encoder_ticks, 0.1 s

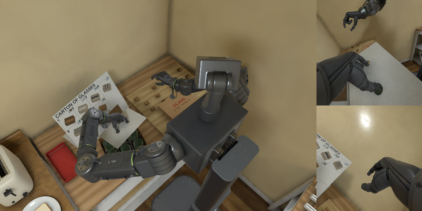R joints 34 60 -64 129 -27 -49 86, 515 -150 1167, 69 18 -70, 68 19 71, 15, tips 13 20 105, 13 59 105, 5 37 62, -9 34 55, -18 33 50. L joints 54 46 -68 85 114 -71 -50, 450 142 1067, -40 -15 -91, -15 98 -9, 34, tips 12 -7 105, 12 -70 105, 6 -38 53, -8 -35 47, -18 -35 43. Torso joints 933. Base. Camera -174 449 2173, 44 -40 -81, -67 -74 0
2438,2728,1316,3519,1739,1490,3032,15,13,20,105,13,59,105,5,37,62,-9,34,55,-18,33,50,2661,2568,1270,3011,3350,1235,1481,34,12,-7,105,12,-70,105,6,-38,53,-8,-35,47,-18,-35,43,933,0,0,2048

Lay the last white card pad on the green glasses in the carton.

2438,2728,1316,3519,1739,1490,3032,15,13,20,104,13,59,105,5,37,62,-9,34,55,-18,33,50,2656,2577,1236,3022,3309,1230,1363,19,13,-26,103,15,-50,103,6,-37,53,-8,-35,48,-18,-35,43,933,0,0,2048
